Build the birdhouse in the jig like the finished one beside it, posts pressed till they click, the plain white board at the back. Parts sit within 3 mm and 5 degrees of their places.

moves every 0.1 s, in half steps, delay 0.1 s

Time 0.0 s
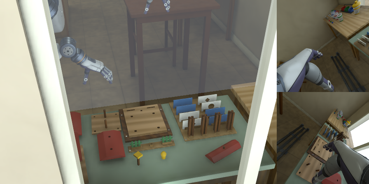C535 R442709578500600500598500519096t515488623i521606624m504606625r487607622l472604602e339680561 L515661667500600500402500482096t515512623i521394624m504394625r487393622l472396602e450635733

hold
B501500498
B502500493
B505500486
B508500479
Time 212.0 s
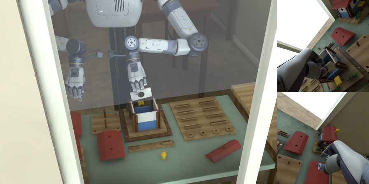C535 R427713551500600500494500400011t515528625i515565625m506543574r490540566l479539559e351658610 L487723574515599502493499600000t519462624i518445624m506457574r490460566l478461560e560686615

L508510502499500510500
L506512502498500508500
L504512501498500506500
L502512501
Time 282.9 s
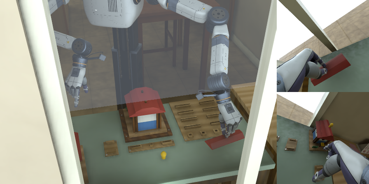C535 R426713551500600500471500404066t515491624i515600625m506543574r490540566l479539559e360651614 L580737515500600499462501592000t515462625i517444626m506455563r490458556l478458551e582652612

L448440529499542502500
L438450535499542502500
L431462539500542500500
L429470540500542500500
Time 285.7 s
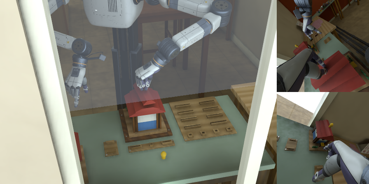C535 R426713551500600500471500404066t515491624i515600625m506543574r490540566l479539559e360651614 L496710561497600499599504515000t515463625i516445626m506455563r490457556l478458551e584646613

L500500500500500500500
hold
L500500500500502500500
L500498500501506498500
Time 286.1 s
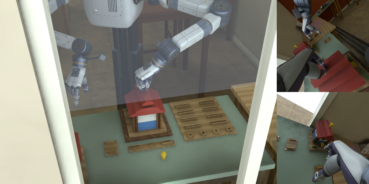C535 R426713551500600500471500404066t515491624i515600625m506543574r490540566l479539559e360651614 L495710561497600499599504514000t515463625i516445626m506455563r490457556l478458551e584646612

L500496500501512496500
L498496499501510496500
hold
L500500500
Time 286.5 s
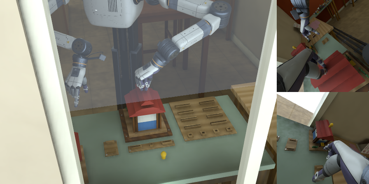C535 R426713551500600500471500404066t515491624i515600625m506543574r490540566l479539559e360651614 L495710561498600499600502509000t514463625i516445626m506455563r490457556l478458551e583647611

hold
hold
hold
L500502500500498500500
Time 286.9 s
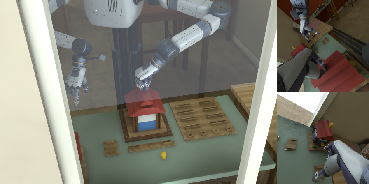C535 R426713551500600500471500404066t515491624i515600625m506543574r490540566l479539559e360651614 L496710561499600500600501508000t514463625i516445626m506455563r490457556l478458551e583647611

L500504500500496500500
L500506500t502490497i502510497
L500506500
L500506500
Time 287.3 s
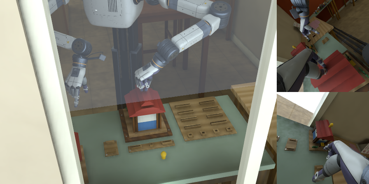C535 R426713551500600500471500404066t515491624i515600625m506543574r490540566l479539559e360651614 L496711561499600500599501510000t515463625i516445626m506455563r490457556l478458551e583647611

L500506500
L500508500
L500510500
L500510500
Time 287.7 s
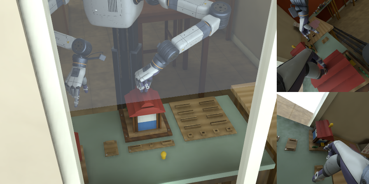C535 R426713551500600500471500404066t515491624i515600625m506543574r490540566l479539559e360651614 L496712561499600500599502510000t515463625i517445626m506455563r490457556l478458551e583648611

L500510500
hold
L500504500
hold
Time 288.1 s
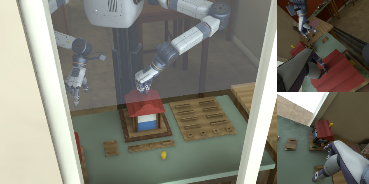C535 R426713551500600500471500404066t515491624i515600625m506543574r490540566l479539559e360651614 L496714561498600500599502510000t515463625i517445626m506455563r490457556l478458551e582648611

hold
Lt501493498i501507498
Lt500497499i500503499
Lt500501500i500499500
Lt500503500i500497500
Lt500505500i500495500
Lt500512500i499488499m500502503r500500503l501502503
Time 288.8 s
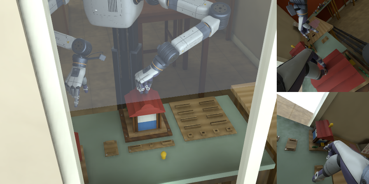C535 R426713551500600500471500404066t515491624i515600625m506543574r490540566l479539559e360651614 L496714561499600500599502510001t515465625i517442626m506455563r490457556l478458551e582648611

Lt500508499i499491499m500501503r500501504l500501503
Lm500501507r500502507l501502505
Lt500500499i499499500m500500504r500501504l500501503
Lt500499500r500499503l500500503
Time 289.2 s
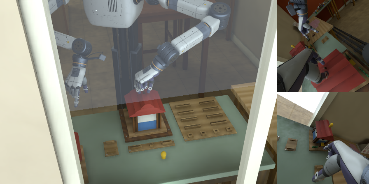C535 R426713551500600500471500404066t515491624i515600625m506543574r490540566l479539559e360651614 L496714561499600500599501510014t515473624i516433625m506456568r490459562l478460556e582648611

Lm500500502r500500502l500500502
Li500501500
L500498500m500500502r500500502l500500501
L500494500m500500502r500500502l500500501
L500486500m500500502r500501501
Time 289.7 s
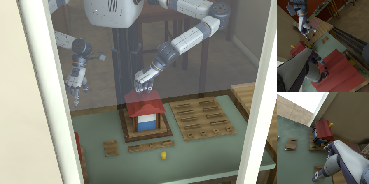C535 R426713551500600500471500404066t515491624i515600625m506543574r490540566l479539559e360651614 L496714561499600500599502510013t515473624i515433626m506457571r490459565l478460558e582648611

L500474500m500500502r500501501
L500464500m500500502l501501501
L500470500
hold
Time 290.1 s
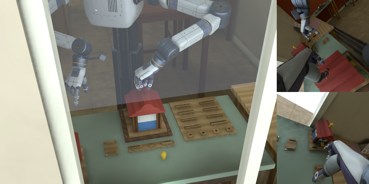C535 R426713551500600500471500404066t515491624i515600625m506543574r490540566l479539559e360651614 L496708561499600499599502510013t515473624i515433626m506457573r490460566l479461559e583647611

hold
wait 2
Lt500504501i500495501m499500505
Lt499516502i500482502m499495523
Lt500530501i502471501m498472544
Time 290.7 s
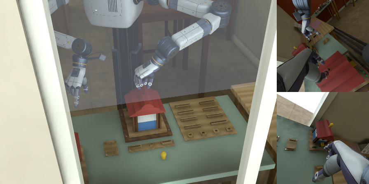C535 R426713551500600500471500404066t515491624i515600625m506543574r490540566l479539559e360651614 L496708561499600500599501510014t515473624i515432626m506457575r490460566l479461560e583646612

Lt500533498i506469497m499448544
Lt500525497i506478496m500444527
Lt500513497i506490497m503465507
Lm502483500
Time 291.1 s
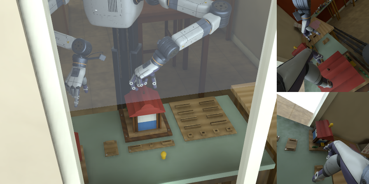C535 R426713551500600500471500404066t515491624i515600625m506543574r490540566l479539559e360651614 L496708561499600500599501510086t515507624i520400626m504411625r490460566l479461560e583646611

hold
Lm500496500
hold
hold
hold
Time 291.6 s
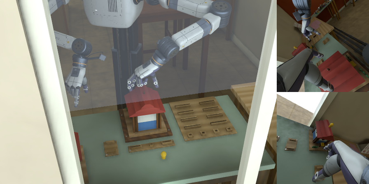C535 R426713551500600500471500404066t515491624i515600625m506543574r490540566l479539559e360651614 L496708561499600500599502510096t515512623i523399626m506394625r490460566l479461560e583646611

hold
L501500498t500498501i501498500m500501500
L507502483500496500500t500483502i501509500m500512500
L512506464500494500500
L520512443500492500500t500487500i500510499m500512500
L526518430500490500500t500492499i500509499m500512500
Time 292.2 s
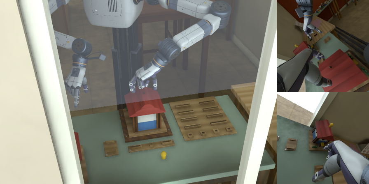C535 R426713551500600500471500404066t515491624i515600625m506543574r490540566l479539559e360651614 L497708557499600500599502513076t515497625i524407626m506404625r490460566l479461560e583647611

L532526415500486500500t500490500i500511500m500512500
L533530405500486500500t500493500i500513500m500512500
L534532399500484500500t500495500i500506500m500510500e468524464
L535532398500484500500t500497500i500505500m500505500
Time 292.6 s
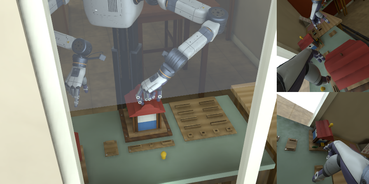C535 R426713551500600500471500404066t515491624i515600625m506543574r490540566l479539559e360651614 L503713540498600500598502521053t515488625i524421625m506419625r490460566l479461560e579652606

L537532398499484498500t500497500m500503500
L536536400499484498500t500497500
L535546404499484498500i500501500m500502500
L530558413500484500500t500493499i500504499m500504499r500500498l500499498
